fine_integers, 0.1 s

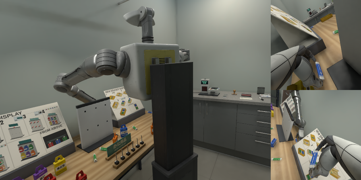R 544 -241 389, 0 0 -100, 62 79 0, 42, tips 12 11 134, 17 89 135, 7 48 67, -11 47 60. L 587 95 29, -11 -2 -99, -26 96 1, 45, tips 12 -8 134, 17 -92 135, 7 -47 80, -11 -44 71. Base. Camera -565 532 553, 81 -56 -17, -58 -81 -7
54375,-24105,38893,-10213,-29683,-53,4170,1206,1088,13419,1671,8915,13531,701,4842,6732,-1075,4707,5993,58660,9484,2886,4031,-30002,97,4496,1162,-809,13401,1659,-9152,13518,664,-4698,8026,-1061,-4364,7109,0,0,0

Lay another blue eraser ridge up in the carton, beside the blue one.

54362,-24071,38876,-10216,-29686,-40,2687,1182,2129,13344,1692,7867,13491,698,4845,6725,-1074,4714,5995,58453,9528,1624,4021,-30062,150,4090,1207,-928,13400,1657,-8829,13518,663,-4738,8055,-1061,-4353,7054,1,-1,0
